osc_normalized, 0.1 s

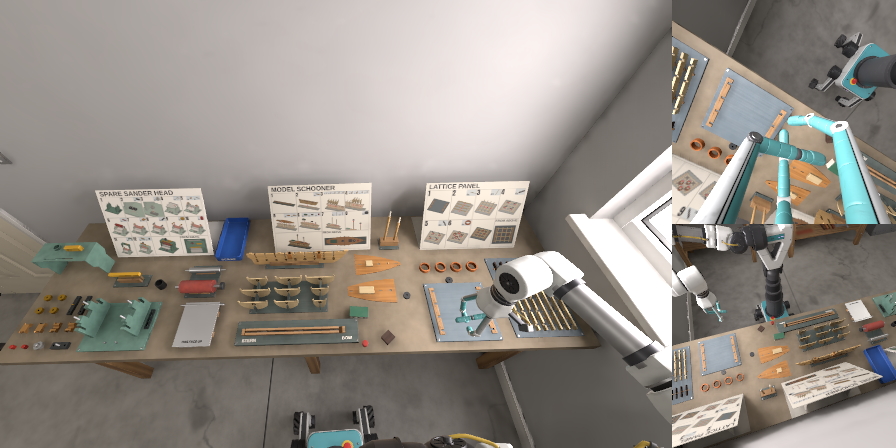R 359 -429 204, 0 0 -100, 0 100 0, 40, tips 0 53 154, 12 7 200, -11 7 200. Camera 105 -18 1030, 62 -3 -78, -6 -100 -1

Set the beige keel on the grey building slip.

[0.073, 0.070, -0.001, 0.000, 0.001, 0.039, 0.54, 0.000, 0.000, 0.000, 0.000, 0.000, 0.000, 0.000, 0.000, 0.000]
